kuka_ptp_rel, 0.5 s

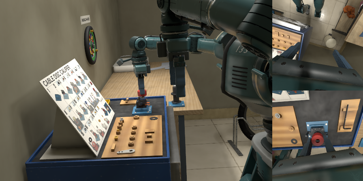R joints 85 77 -78 104 90 -97 -159, 413 -411 99, -1 0 -100, 9 -100 0, 39. L joints 133 50 -98 120 -54 98 -110, 326 183 263, 0 0 -100, 0 100 0, 110. Torso joints 459. Base. Camera 419 953 466, 1 -97 -26, -100 1 -8

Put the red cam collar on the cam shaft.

R: PTP_REL {A1 -1.31, A2 0.32, A3 -0.53, A4 0.42, A5 -0.65, A6 1.70, A7 0.05}
R: GRIP(28.6)
